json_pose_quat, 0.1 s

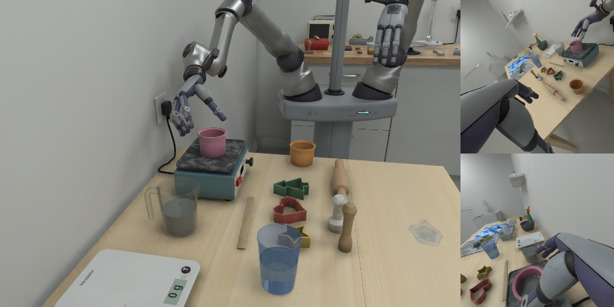R 654 -535 179, 54 48 -69, 70 -71 4, 104, tips 17 -9 137, 28 111 138, 5 112 138, -17 112 134. L 464 -10 302, 0 0 -100, -91 42 0, 106, tips 17 12 136, 28 -115 137, 6 -116 138, -18 -116 134. Camera 1600 -467 514, -91 0 -42, 1 100 -2
{"right": {"position": [0.654, -0.535, 0.179], "rotation": [0.129, -0.849, -0.355, -0.370], "gripper": 0.104, "thumb": [0.017, -0.009, 0.137], "index": [0.028, 0.111, 0.138], "middle": [0.005, 0.112, 0.138], "ring": [-0.017, 0.112, 0.134]}, "left": {"position": [0.464, -0.010, 0.302], "rotation": [0.000, 0.539, -0.842, 0.000], "gripper": 0.106, "thumb": [0.017, 0.012, 0.136], "index": [0.028, -0.115, 0.137], "middle": [0.006, -0.116, 0.138], "ring": [-0.018, -0.116, 0.134]}}

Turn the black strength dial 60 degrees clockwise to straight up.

{"right": {"position": [0.650, -0.539, 0.194], "rotation": [0.127, -0.849, -0.355, -0.371]}}
